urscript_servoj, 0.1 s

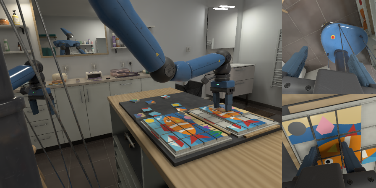R joints 50 32 68 -6 -101 3, 413 -642 907, -9 -6 -99, -80 -58 11, 56. L joints 1 -32 140 0 -109 -1, 235 217 911, 0 0 -100, 0 -100 0, 94. Torso joints 733. Base. Camera -368 -460 1172, 93 25 -25, 25 -97 -6
servoj([0.8642, 0.5590, 1.1927, -0.1092, -1.7604, 0.0580]) # right
rq_move(103) # right
servoj([0.0134, -0.5498, 2.4458, 0.0039, -1.8959, -0.0133]) # left
rq_move(0) # left
set_torso([0.733])
set_base([0.000, 0.000, 0.0000])

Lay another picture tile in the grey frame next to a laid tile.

servoj([0.8521, 0.5427, 1.2594, -0.1029, -1.8071, 0.0796]) # right
rq_move(102) # right
servoj([0.0154, -0.5495, 2.4454, 0.0042, -1.8958, -0.0152]) # left
set_base([0.000, 0.000, -0.0003])
